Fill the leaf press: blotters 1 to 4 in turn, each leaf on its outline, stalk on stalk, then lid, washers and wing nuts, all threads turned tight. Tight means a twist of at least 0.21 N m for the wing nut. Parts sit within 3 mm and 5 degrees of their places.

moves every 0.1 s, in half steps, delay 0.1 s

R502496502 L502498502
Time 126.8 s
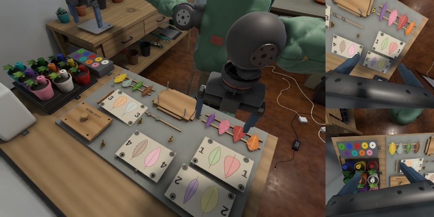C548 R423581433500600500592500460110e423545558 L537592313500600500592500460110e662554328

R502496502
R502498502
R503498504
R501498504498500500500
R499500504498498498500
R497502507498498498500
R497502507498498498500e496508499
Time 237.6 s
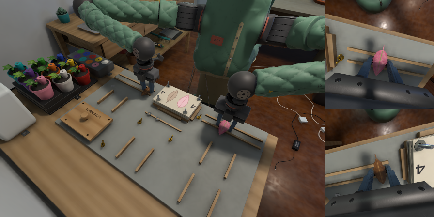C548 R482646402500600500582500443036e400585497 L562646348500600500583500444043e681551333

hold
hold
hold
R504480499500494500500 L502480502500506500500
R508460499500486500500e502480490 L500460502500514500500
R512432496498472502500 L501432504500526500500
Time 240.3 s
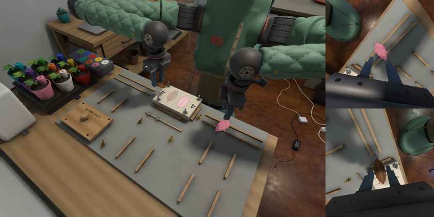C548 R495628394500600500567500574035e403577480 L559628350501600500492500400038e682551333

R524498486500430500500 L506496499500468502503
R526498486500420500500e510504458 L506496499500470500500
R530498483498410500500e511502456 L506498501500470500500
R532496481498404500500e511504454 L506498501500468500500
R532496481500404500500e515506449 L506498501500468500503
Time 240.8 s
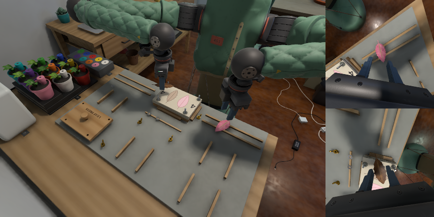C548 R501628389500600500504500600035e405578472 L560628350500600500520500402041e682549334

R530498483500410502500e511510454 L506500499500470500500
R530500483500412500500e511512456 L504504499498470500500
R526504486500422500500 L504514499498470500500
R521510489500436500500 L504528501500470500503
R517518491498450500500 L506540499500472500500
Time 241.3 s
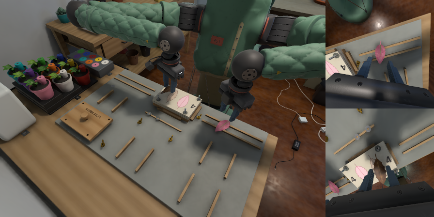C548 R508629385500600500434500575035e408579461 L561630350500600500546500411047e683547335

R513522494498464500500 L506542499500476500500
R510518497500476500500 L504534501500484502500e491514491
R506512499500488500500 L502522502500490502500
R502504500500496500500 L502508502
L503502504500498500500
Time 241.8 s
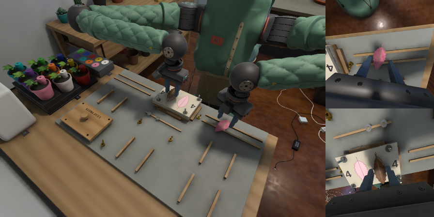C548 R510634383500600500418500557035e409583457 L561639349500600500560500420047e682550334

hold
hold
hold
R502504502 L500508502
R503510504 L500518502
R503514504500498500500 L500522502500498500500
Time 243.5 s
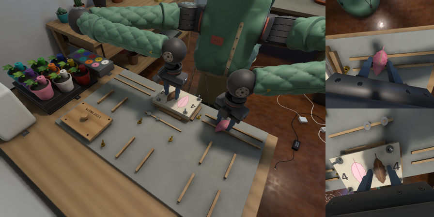C548 R510638384500600500417500556041e408585457 L561646350500600500561500421041e681553332

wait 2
R500482500e500490500 L498484502500506500500
R496466499 L495462505500514500500
R485452496 L487432510500526500500e491474507
R473450494 L482416515500538500500
R458462488 L475424520500554500500
R445484484 L469454523500566500500e466498491
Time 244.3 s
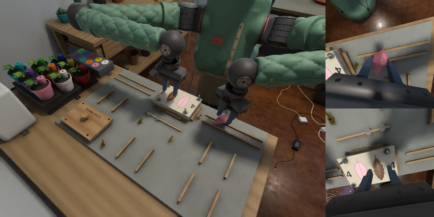C548 R507630383500600500417500556041e408581460 L559634351500600500546500411041e680548334

R425496475 L461478524500580500500e453508485
R415498472 L456490527500590500500e446516480
R404498470 L454498531500596500500e442526478
R400498469498500500503 L454498533500598500500e440526479
R400498469 L456498533500598500500e440530479
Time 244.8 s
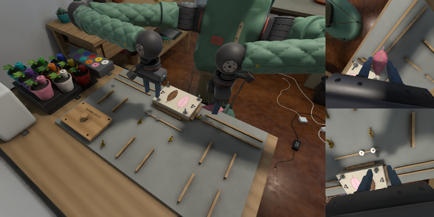C548 R487628376500600500417500556041e404583470 L548628358500600500475500403041e669549331

R398496469 L454496533500600502500e438528481
R398496467500502502500 L454498533500600502500e439528483
R400496467 L454498531500598500500e437532483
R402496466 L454498531500598500500e437532485
R400496469 L456498531500598500500e437530487
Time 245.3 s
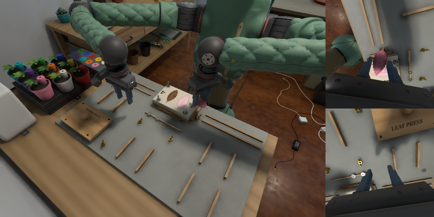C548 R460628368501600500418500557044e402586479 L536628366500600500409500458041e654554327

R400494469 L458498531500592502500e442532489
R402494470 L462498528500584502500e448532490
R415496472 L469506523500570500500e450528493
R428496477 L475512520500558500500e457526494
R442496480 L484520515500542502500
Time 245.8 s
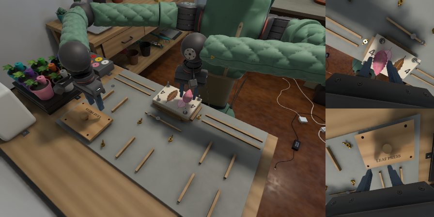C548 R434628360501600500418500557044e402587481 L525629373500600500406500535041e640560325

R455496485 L489522510500528502500
R470496490 L495518505500516502500
R483496494 L499512504500508500500
R494496499
R500496500
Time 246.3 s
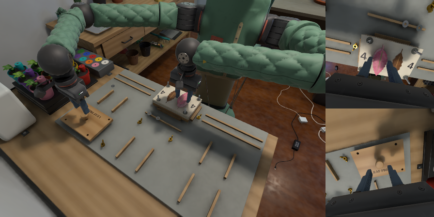C548 R422628356500600500418500557044e402587480 L522634375500600500417500556041e636565324

hold
hold
L502498500
hold
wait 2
L502502502
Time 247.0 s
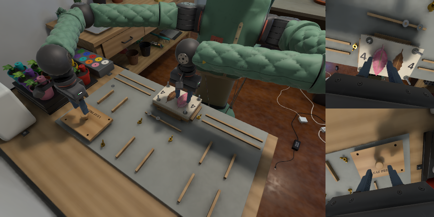C548 R422628356500600500418500557044e402587480 L522634375500600500418500557041e636565324

L504508499
L504514499
L502512500
L502508502
L502504502
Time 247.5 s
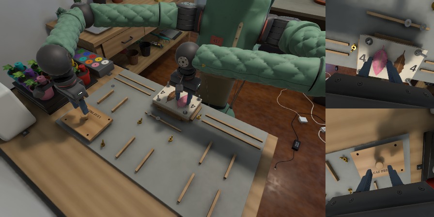C548 R422628356500600500418500557044e402587480 L522637375500600500417500557041e636566324

hold
L502498502500500500504
hold
L502498500
hold
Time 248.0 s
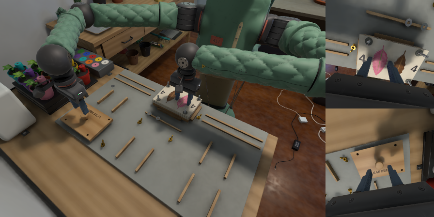C548 R422628356500600500418500557044e402587480 L522638375500600500418500557045e635567323

hold
hold
L504482501500496500500
L506466499500490500500
L511452492498478500500e509472507
L516450487498464500497e517468507
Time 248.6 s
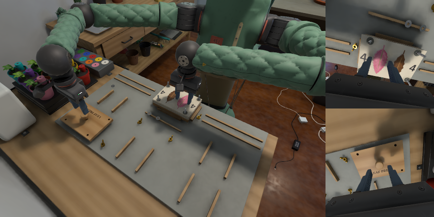C548 R422628356500600500418500557044e402587480 L522635375500600500416500554045e636566324

L522462483500450500500e527478504
L527484478500438500500e531490501
L534496473500422500500e537488503
L540498468500410500500e543486504
L540496468500406502500e543486506
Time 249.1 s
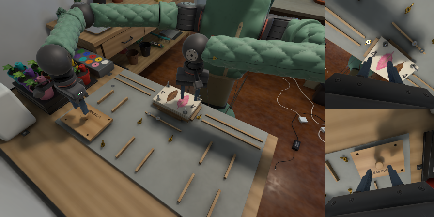C548 R422628356500600500418500557044e402587480 L528628370500600500400500508042e645558326

L540498468500408500497e541488506
L534500473500418500500e533490505
L529506477500432500500e525498502
L523520480500446500500e516506500
L518534485500460500500
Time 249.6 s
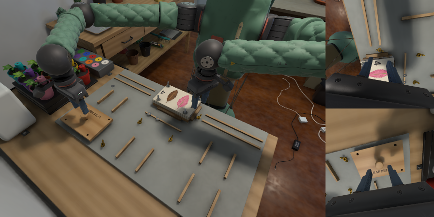C548 R422628356500600500418500557044e402587480 L536629362500600500422500438039e656554327

L511544492500476500500
L508546497500488500500
L504536499
R502496502 L502524502
L502508502498500500500
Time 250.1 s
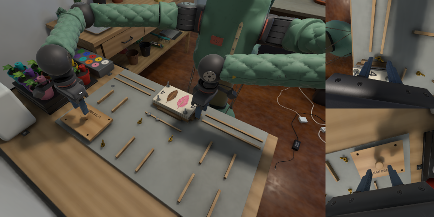C548 R422628356500600500418500557044e402587480 L539639359500600500436500423039e658558326

L502500502
hold
hold
hold
R502508500 L502502502500502500500
R502518500 L503506504500506500500
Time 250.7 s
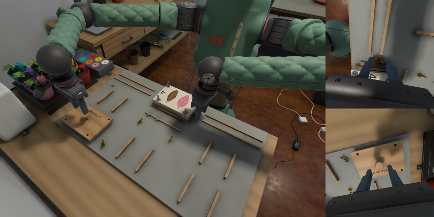C548 R422628356500600500418500557044e402587480 L539641359500600500437500423039e657559326

R504528499e500508490 L501510504e489508496
R504530499 L500512502500504500500
R502530502 L502512502
R502530502 L504512501
R502524500 L502508502
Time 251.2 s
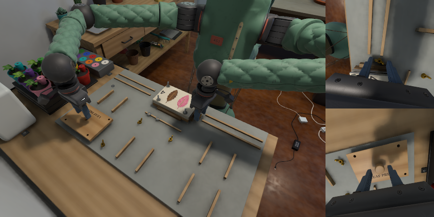C548 R422636356500600500418500557044e402589480 L538644360500600500434500425039e656560325

R504516499 L502504500
R502506502
hold
hold
R502494500500500500470 L502498502500500500488
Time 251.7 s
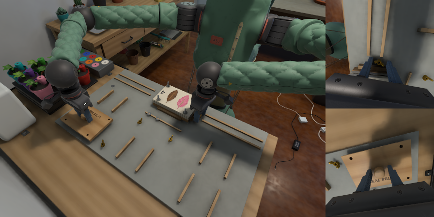C548 R422640356500600500418500557044e401591480 L538645359500600500434500425039e656561325

L502498502
hold
hold
hold
L502498502500500502496
hold
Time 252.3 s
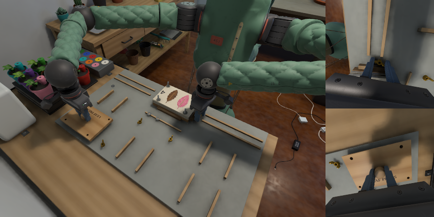C548 R422640356500600500418500557027e402591480 L538646360500600500434500425030e656561325

R504496501 L502498502500500500500
hold
R502496502
hold
R502494502 L502496500
R504480501 L504492499
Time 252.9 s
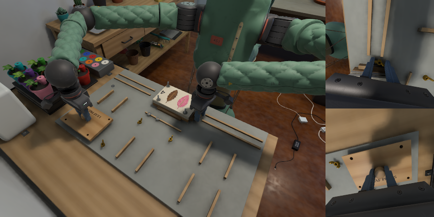C548 R422640356500600500418500557027e402591480 L538646360500600500434500425030e656561325

R510460502 L504486499
R521430505e504478487 L504480497
R534416509e506472483 L505478493
R549428515e504478487 L505484491
R563458517e504488485 L504490487
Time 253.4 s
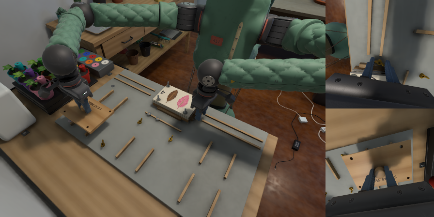C548 R427627357500600500418500557027e402587480 L539642358500600500434500425030e657560326

R576482521 L504496485
R590492523 L506498483
R601496527 L507498483
R607496528e505498477 L509498480
R607496528e506494473 L507498483
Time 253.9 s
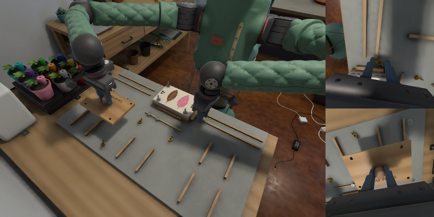C548 R448624362500600500418500557027e402585479 L540642354500600500434500425030e660560326

R609496528e507492469 L507498483
R607496528 L506498483
R607496528 L505498481
R609494528 L505496481e502506498
R609496528 L507496481e504502499
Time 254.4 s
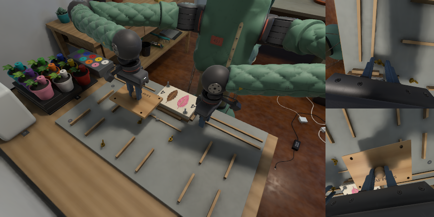C548 R476624369500600500418500557027e404583473 L541642349500600500434500425030e662561326

R605496529 L507496483
R607496528e518490443 L507498483
R601496527e522482442 L507498483
R591496525 L507498483
R578498523 L506502483
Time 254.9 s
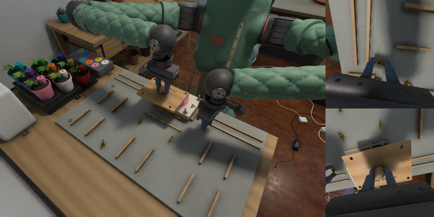C548 R502624376500600500418500557027e408578460 L542642344500600500434500425030e664561326

R563500517 L504506485
R546502511 L505512491
R534502509 L505512493
R519502507 L503510495
R509500505 L502506498500500500510
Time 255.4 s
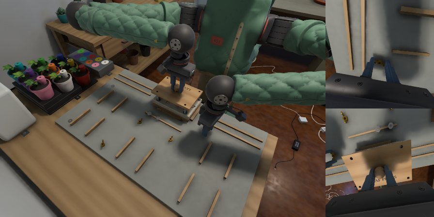C548 R515625379500600500418500557027e412577450 L543645341500600500434500425030e665563325

R502498502 L502502500500500500509
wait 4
L500496502
hold
hold
hold
L502482502
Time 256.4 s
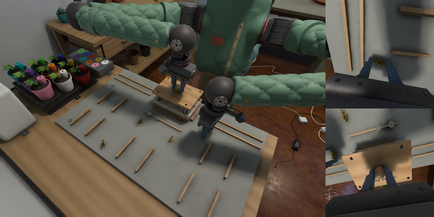C548 R516625380500600500418500557027e412577450 L543645340500600500434500425039e665564325

L502462502
L502436502e503474508
L508422497e508468511
L526428474500498500500e530480512
L544446445500496500496e548498509
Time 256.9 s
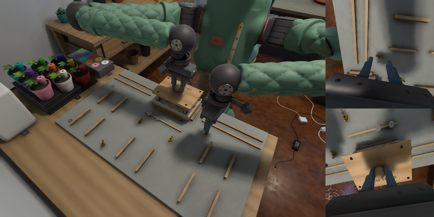C548 R516625380500600500418500557027e412577450 L544632340500600500434500425039e667558327

L532470420500494500500e531508503
L497488415500492500492e489512494
L442500438500490500500e433510484
L398498467500490500500e392504480
L379496502498492500500e372498485
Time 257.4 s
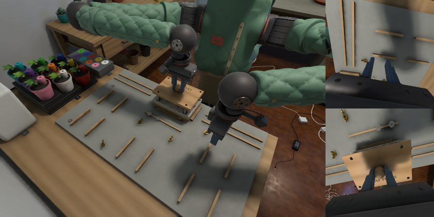C548 R516625379500600500418500557027e412577450 L542628322500600501439501421031e669558328

L376496523498492500500e369502490
L392498535e382504496
L405498539498498500497e393504500
L426498535e415508501
L447498526500498502500e439508501
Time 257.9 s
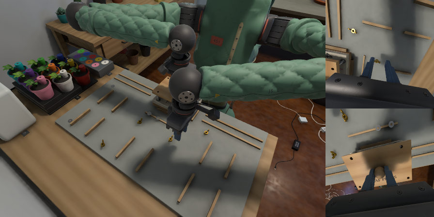C548 R516625380500600500418500557027e412577450 L513628328501600500443500418028e640556327

L472500514e462510500
L487500510
L497498505
hold
hold
